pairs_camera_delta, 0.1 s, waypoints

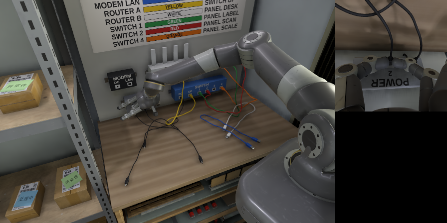R -126 -14 1104, -26 39 88, -91 21 -37, 5, tips 0 -16 157, 30 125 157, 0 12 159, -30 125 157. Base. Camera 711, -4 -81 -59

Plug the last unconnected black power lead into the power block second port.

position x=-2 y=-5 z=+4 rotation rx=+0.7 ry=-0.3 rz=+0.2 grip=-5 thumb thumb_x=+0 thumb_y=+19 thumb_z=-13 index index_x=+0 index_y=+2 index_z=-2 middle middle_x=+0 middle_y=-30 middle_z=-22 ring ring_x=+0 ring_y=+2 ring_z=-2 | base forward=+0 left=+0 turn_left=+0.0
